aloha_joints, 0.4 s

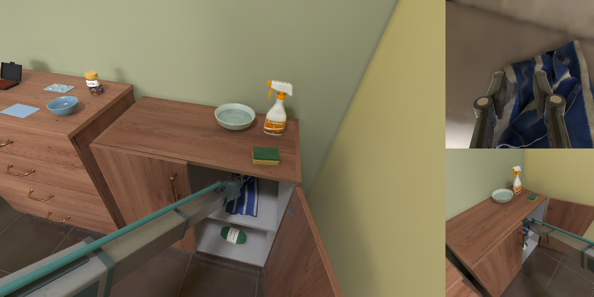R joints 24 65 213 209 61 -23 90, 964 -329 491, 83 -1 -56, 15 -96 23, 29. Torso joints 506. Base. Camera 180 -399 1360, 74 14 -65, 22 -98 3
[0.425, 1.128, 0.213, 0.209, 1.069, -0.393, 1.575, 0.30, 0.506, 0.000, 0.000, 0.000]

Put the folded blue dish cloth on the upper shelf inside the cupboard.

[0.420, 1.120, 0.217, 0.213, 1.007, -0.393, 1.569, 0.14, 0.506, 0.000, 0.000, 0.000]
